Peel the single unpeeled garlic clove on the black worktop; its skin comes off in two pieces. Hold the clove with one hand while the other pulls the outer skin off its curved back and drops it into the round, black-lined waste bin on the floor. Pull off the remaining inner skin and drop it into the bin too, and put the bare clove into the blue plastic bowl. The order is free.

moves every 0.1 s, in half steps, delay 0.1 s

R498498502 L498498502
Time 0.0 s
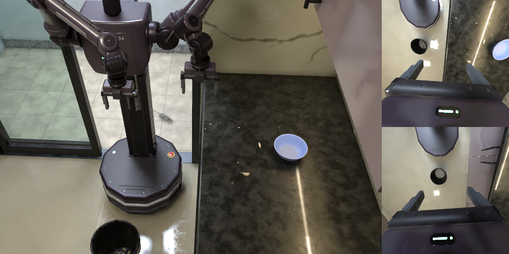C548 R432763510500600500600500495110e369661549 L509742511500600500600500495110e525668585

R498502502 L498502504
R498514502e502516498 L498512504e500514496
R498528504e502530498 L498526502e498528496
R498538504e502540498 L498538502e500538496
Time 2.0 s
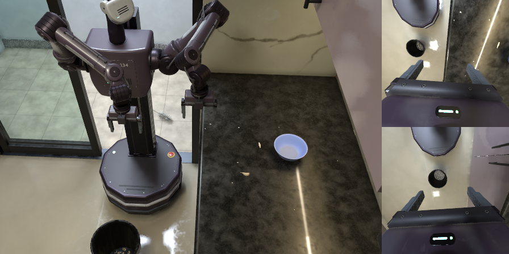C548 R432797510500600500600500495110e369695549 L509776511500600500600500495110e525701586

hold
L509504487500516500460
L521508472500534500460
L530512458500548500460
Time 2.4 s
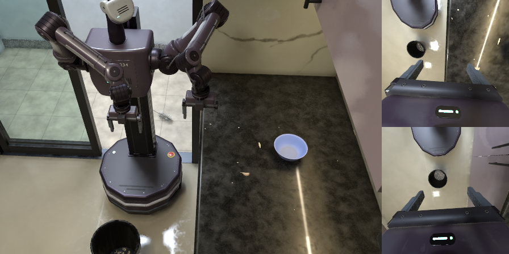C548 R432797510500600500600500495110e369694549 L510776508500600500599500486110e524701584

L537514449498558500500e492498449
L539516445498562498460e497504444
L539516445498562498460e493504441
L539514445498562500460e495508441
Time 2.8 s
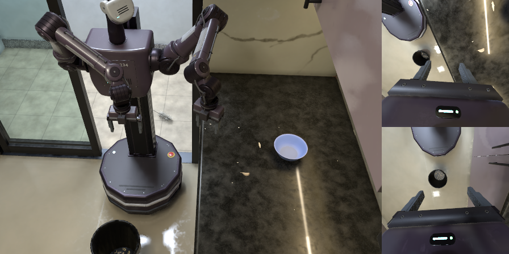C548 R432797510500600500600500495110e369694549 L519780497500600500584500445070e522700574

L539514445498562500460e499516438
L539514445498562500460e495516437
L539514445498562498463e490516437
L539514445498562498500e488520435
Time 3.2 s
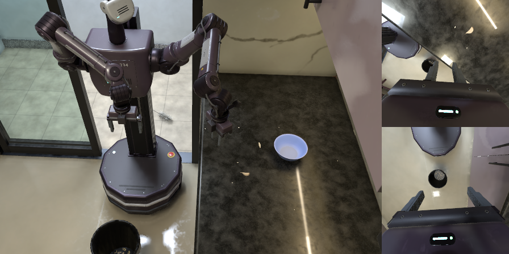C548 R432797510500600500600500495110e369694549 L528784484499600500549500413027e521702562

L539514445500562500500e488526433
L539514445500562500500e484528432
L539514445498562498500e480530434
L537514449498558498500e478532436
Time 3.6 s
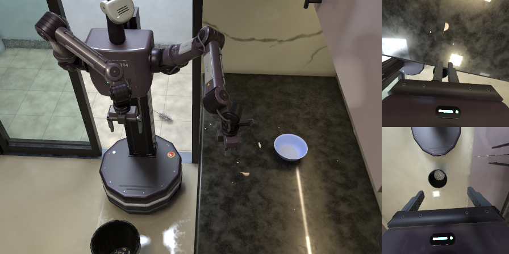C548 R432797510500600500600500495110e369694549 L537787471500600501504501400012e518707548

L532512457498552500500e481538440
L523508466498540500500e486540449
L514504479498526500500e494538459
L507500493500514500500e494526473
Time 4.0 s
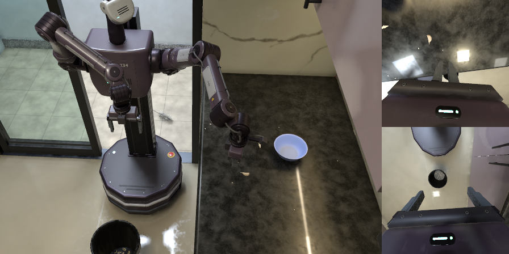C548 R432797510500600500600500495110e369694549 L544790461500600500469500405012e514714536

Le495514486
hold
hold
hold
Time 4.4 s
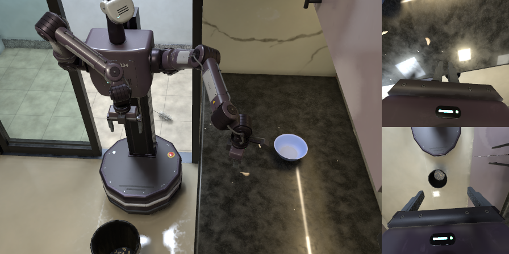C548 R432797510500600500600500495110e369694549 L545790461500600500465500406012e514717533

hold
L496498504
hold
L495496506
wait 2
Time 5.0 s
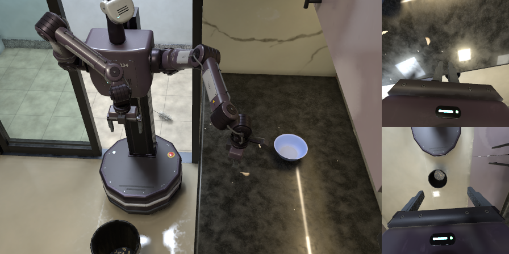C548 R432797510500600500600500495110e369694549 L544790461500600500465500406012e514717533

hold
R522514520511508491460 L506522523
R549530538524518480460 L516546544
R573544555533526473460 L527566561498502498500
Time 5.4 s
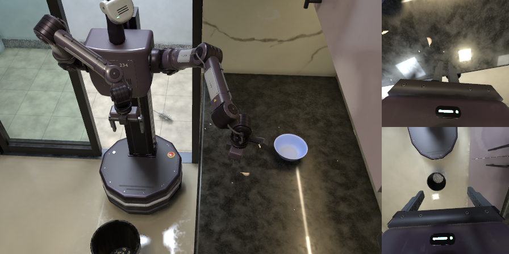C548 R436799513505600506599496491110e368696547 L545794464500600500465500406012e516717535

R587550564539530467500 L528578567
R589546566543534464460 L521584560500502500500
R585536564547536466460 L514582543500502500500
R579522559549536470460 L506564523
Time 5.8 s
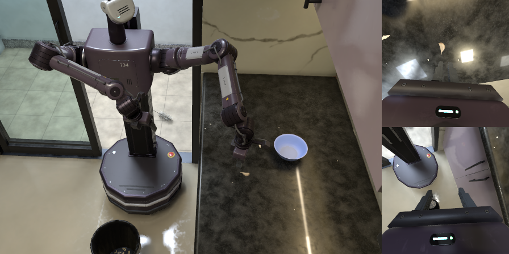C548 R455809526532589531591480464059e363712529 L551811476500600500464500407012e531721548

R575510555551538472465 L501544510
R570500550552538475500 L497520506
R564494546554536479500 L498504504
R559490539554536481500
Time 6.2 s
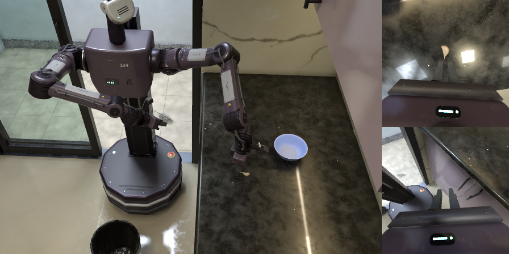C548 R472811537559564549572485433017e358737517 L552820478501600500464500407012e535726549

R555486531556536483500
R548484520558534483500
R541482514558532485500
R534480507557530487500
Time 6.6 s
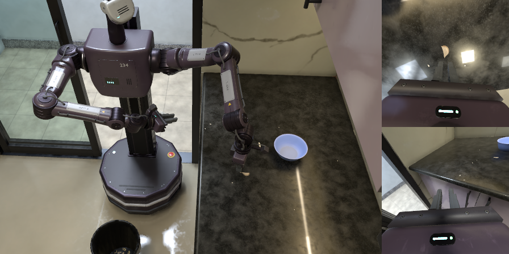C548 R484809543579533552551512415017e354761514 L552820478501600500464500407012e535726549

R530480501559530489500
R526482496559530489500
R521484492559528489500
R515490487561526489500
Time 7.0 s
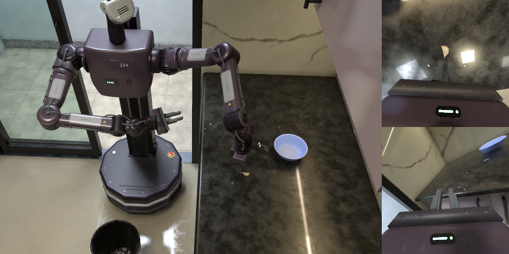C548 R491805542591505541534547419017e351784519 L552820478501600500464500407012e535726549

R509496485561526489500e496582548
R504500480561526489500
R500504476561524489500
R496508472561524489500
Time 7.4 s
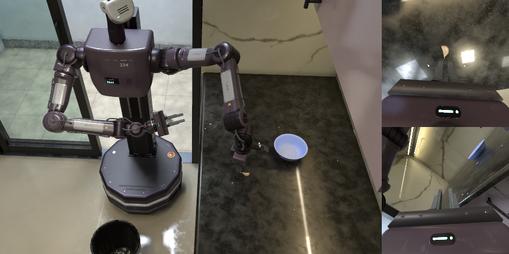C548 R493804538597483519525579444017e350802529 L552820478501600500464500407012e535726549

R493512469561522491500
R491512471559520491500
R492512473553520491500
R494510481539516493500
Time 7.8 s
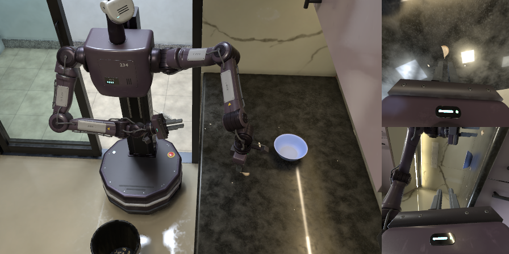C548 R492807531596473493525595480017e349817543 L552820478501600500464500407012e535726549

R495506490524510496500
R496502496512504497500
hold
hold
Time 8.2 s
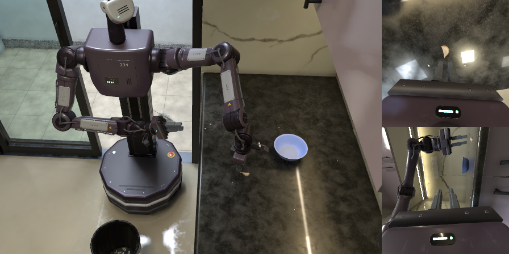C548 R491809528594472482527596495017e350822551 L552820478501600500464500407012e534726549

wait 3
R498496504
hold
R498498504
hold
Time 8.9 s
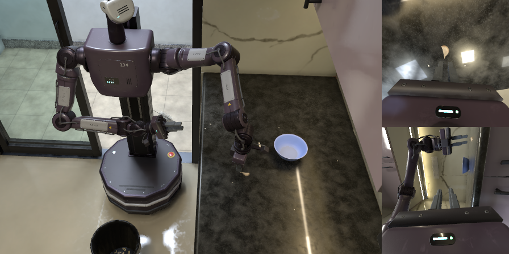C548 R491808529594472483527596495017e350822551 L552820478501600500464500407012e534726549

hold
R498498502 L502510504
L504522504
L502524502500498502500
L498518502
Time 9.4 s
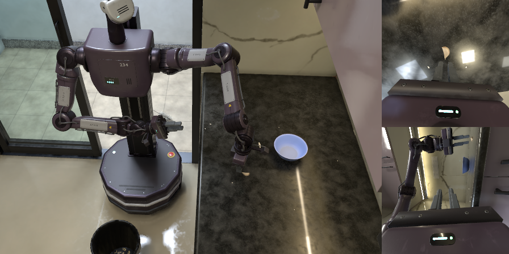C548 R491808529594472483527596495017e350822551 L552823478501600500464500407012e535727549

L498514504500500500500
L498508502
L498504502
hold
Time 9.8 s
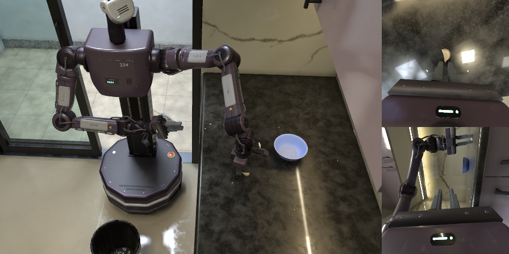C548 R491808529594472483527596495017e349822551 L553826478500600500464500407012e535729548

hold
L496498502
L496498502500500500497
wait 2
L498498502500500500497
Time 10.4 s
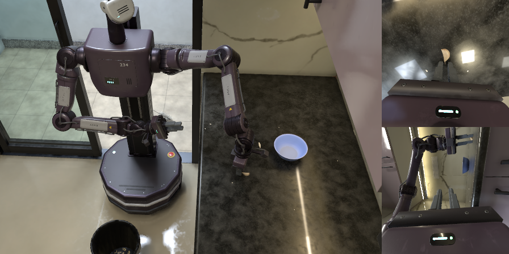C548 R491808529594472483527596495017e350822551 L552826478500600500464500407008e535729548

hold
hold
hold
hold
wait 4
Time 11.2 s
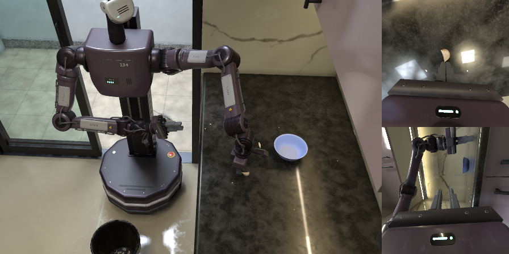C548 R491808529594472483527596495017e349822551 L552826478500600500464500407000e535729547

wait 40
L498490504
L498480504
L498470502
L498464502
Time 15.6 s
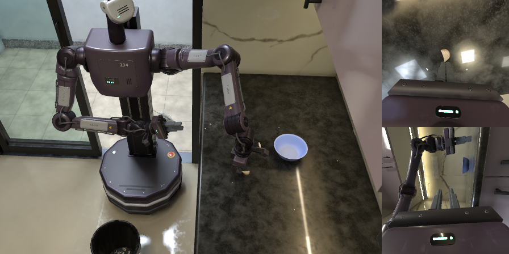C548 R491808529594472483527596495017e350822551 L552824478500600500464500407000e535728548

L500466502
L500474504
L498486504
L498494502
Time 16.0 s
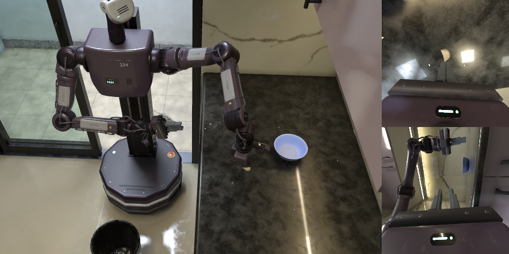C548 R491808529594472483527596495017e349822551 L552818478500600500465500407000e534725549

hold
hold
L498472502498494500500
L496444504496486500500
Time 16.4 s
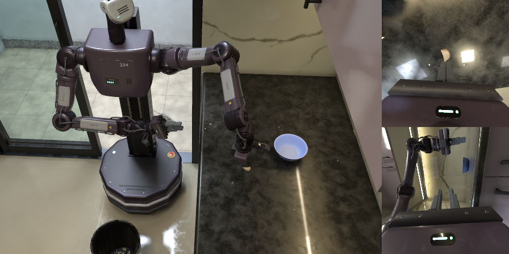C548 R491808529594472483527596495017e350822551 L552817478500600500465500406000e534725549

L485426515494474499500
L473426528492462499500e506474547
L460446543490452499500e508472565
L449474556490446499500e513482575
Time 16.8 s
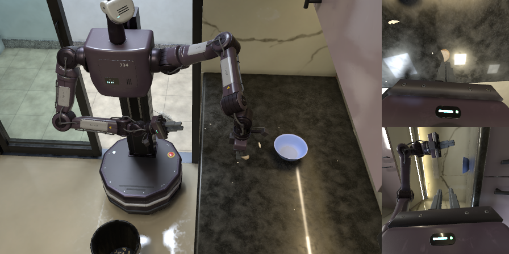C548 R491808529594472483527596495017e349822551 L549802482501600494488494401000e535720557

L442490561488442499500e517494578
R502498500 L440496563488442499500e516502574
R514494497 L438498563488442501500e504496567
R531490495 L438500565488442501500e503500560
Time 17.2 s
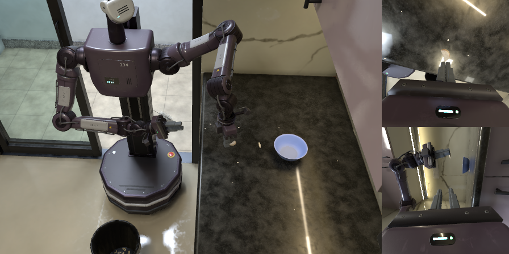C548 R492808529594472483527596495017e350822551 L536800495506599486531485406000e539718576

R547484490 L440500565490442499500e497494554
R557482489 L442500563490444501500e488486545
R557482489502502500500 L444500561490446501500e491492539
R551482490 L451498556490452499500
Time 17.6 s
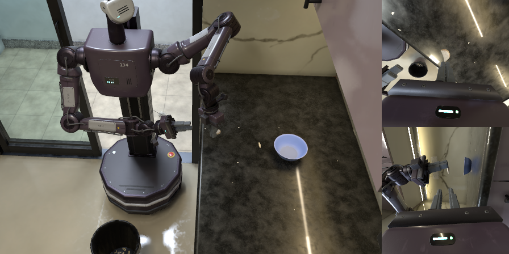C548 R503805526594472482527596495017e360822548 L523801509513597481567477429000e538716589

R539486493 L462498543492464499500
R524490496 L473498528496476502500
R510496499 L487500515498488502500
L495500506500496500500
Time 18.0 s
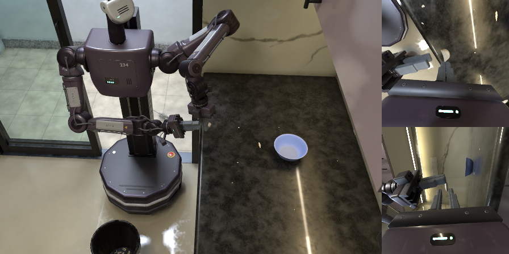C548 R511802525594472482527596495017e369821547 L516801517518596480582474449000e537717594

L498498502
hold
hold
hold
R510496503
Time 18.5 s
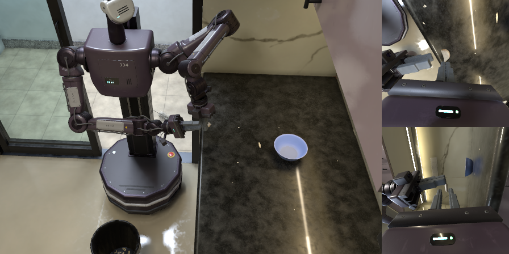C548 R511802524594472481527596495017e370821547 L516801517518596480583474450000e537717594

R520494502498498500500
R528492500
R532492501
R526494502
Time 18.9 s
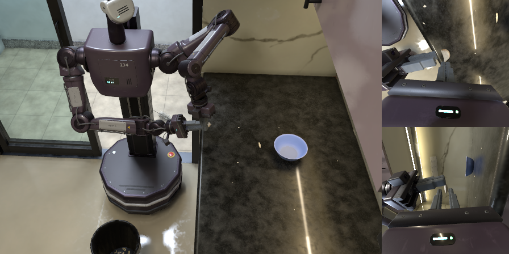C548 R515802524594472483527596495017e374820547 L516801517518596480583474450000e537717594

R516496501500498500496
hold
R500496502
hold
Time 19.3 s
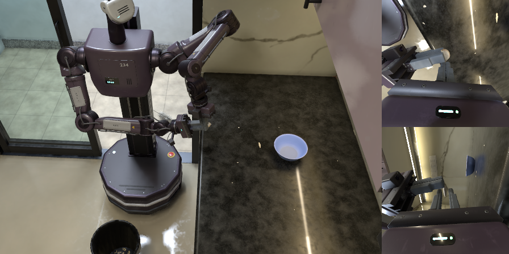C548 R519801524595472483528596495017e378819547 L516801517518596480583474450000e537717594

hold
R498498502500500500497
hold
R498498502500500500497
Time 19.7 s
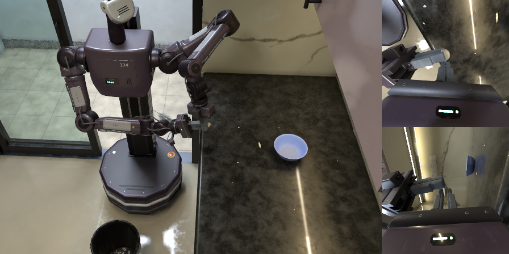C548 R519801524595472483527596495009e378819547 L516801517518596480582474450000e537717594

hold
hold
R498498504498500500497
hold
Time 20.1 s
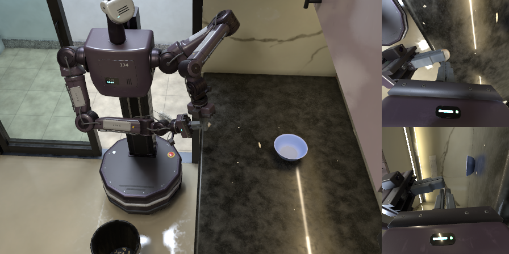C548 R519801524595472483527596495004e378819547 L516801517518596480582474450000e537717594

R498498502500500500500
R498498502500500500506
hold
hold
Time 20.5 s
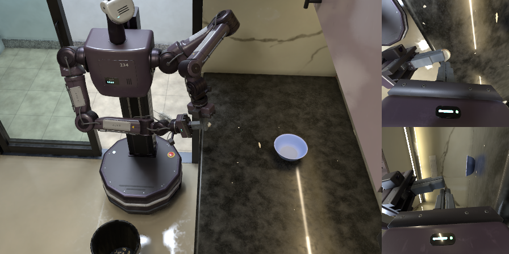C548 R519801524595472483527596495003e378819547 L516801517518596480582474450000e537717594

hold
hold
hold
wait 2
L500498502
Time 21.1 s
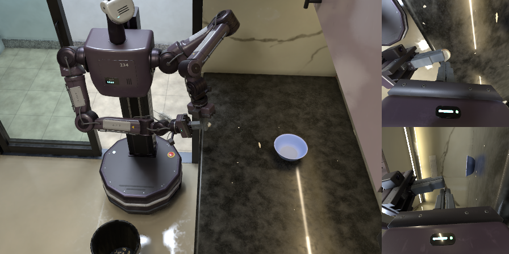C548 R519801524595472483527596495003e378819547 L516801517518596480582474450000e537717594

L502496502
L504496500
L506496501
L506496501
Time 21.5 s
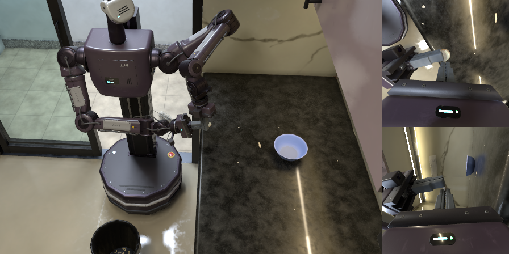C548 R519801524595472483527596495003e378819547 L517801517518596480582474450000e537717594

L508494501
L512494499
L514494499
L512494501
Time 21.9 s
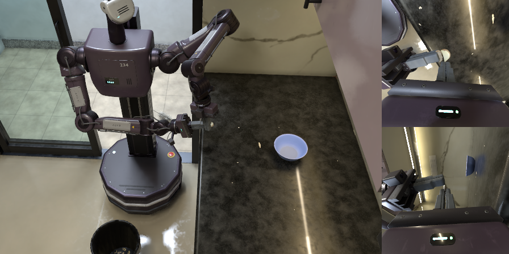C548 R519801524595472483527596495003e378819547 L520800516518596480583474450000e537717595

L510494501
L506496501
hold
hold
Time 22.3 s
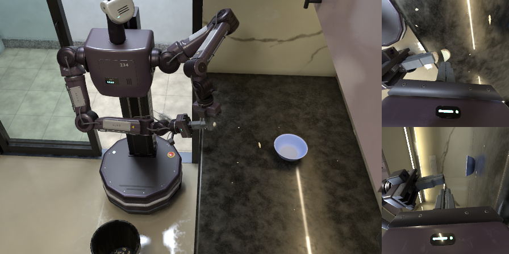C548 R519801524595472483527596495003e378819547 L522799516518596480582474450000e537717596

hold
R471508508500500502500
R441518513499500506500
R415528513497502512500e412502492
R399534509494502518500
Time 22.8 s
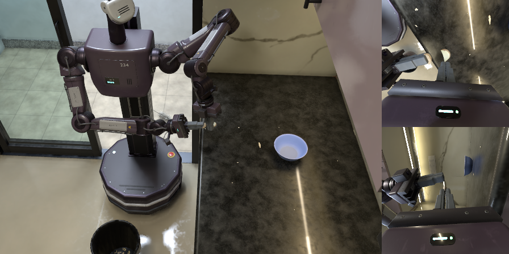C548 R513803525595475483525597495003e371820547 L522799516518596480583474450000e537717596

R396546495492502525500
R401556481491502535500
R406560468488502545500
R409564458485504551500
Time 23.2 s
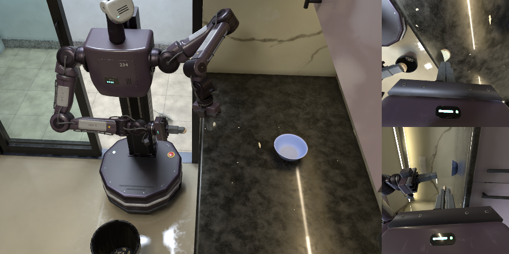C548 R491813524598493482505599489003e347817544 L522799516518596480582474450000e537717596

R410566452485504555500
R410568450485504557500
R410570448485504555500
R410570448487506553500
